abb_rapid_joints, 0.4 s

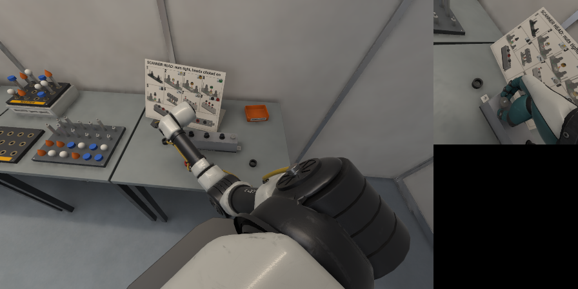R joints 23 3 82 -9 -71 20, 568 -285 912, -1 1 -100, 94 -34 -1, 27, tips 14 25 124, 24 67 125, 6 67 125, -10 42 56, -22 42 51. Torso joints 445. Base. Head -41 53. Camera 48 -53 1539, 45 -40 -80, -66 -75 0
MoveAbsJ [23.4,3.2,82.2,-8.5,-71.0,19.7], vmax, fine, tool0;
g_MoveTo 26.7;
Set_thumb [14.2,25.3,124.5];
Set_index [23.9,66.9,125.1];
Set_middle [6.3,67.0,125.0];
Set_ring [-10.0,42.5,55.9];
Set_little [-21.8,41.7,51.1];
Set_torso [444.7];
Set_base [0.0,0.0,0.0];
Set_head [-41.2,52.8];

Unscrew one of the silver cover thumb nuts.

MoveAbsJ [33.5,-4.8,61.3,-39.7,-83.8,73.8], vmax, fine, tool0;
g_MoveTo 27.9;
Set_thumb [14.3,25.0,124.5];
Set_index [23.9,67.4,125.1];
Set_middle [6.3,68.0,125.0];
Set_ring [-9.9,41.2,61.7];
Set_little [-21.5,39.6,57.3];
Set_base [0.0,-0.2,0.0];
